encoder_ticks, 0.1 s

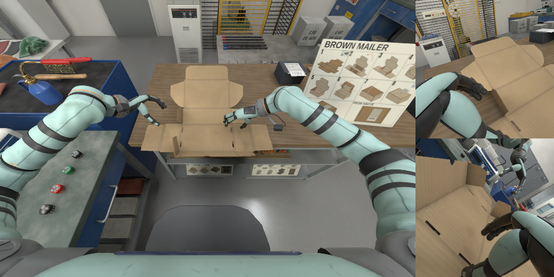R joints 48 52 -41 101 115 -66 -32, 480 -110 906, 11 23 -97, 4 97 23, 55, tips 13 7 105, 17 74 106, 4 75 105. L joints 31 61 -19 122 84 -65 72, 474 172 979, -3 -59 -81, -99 12 -4, 67, tips 12 1 105, 18 -79 106, 3 -79 105. Torso joints 244. Base. Head 0 50. Camera 132 0 1355, 53 0 -85, 0 -100 0
2590,2643,1584,3198,3357,1303,1682,55,13,7,105,17,74,106,4,75,105,2397,2746,1830,3441,2999,1303,2870,67,12,1,105,18,-79,106,3,-79,105,244,0,0,2048,2048,2622

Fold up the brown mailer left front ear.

2514,2661,1665,3144,3515,1283,1551,57,13,4,104,17,76,105,3,75,105,2384,2751,1832,3477,2944,1306,2830,69,13,1,105,18,-80,106,3,-80,105,244,0,0,2048,2048,2622
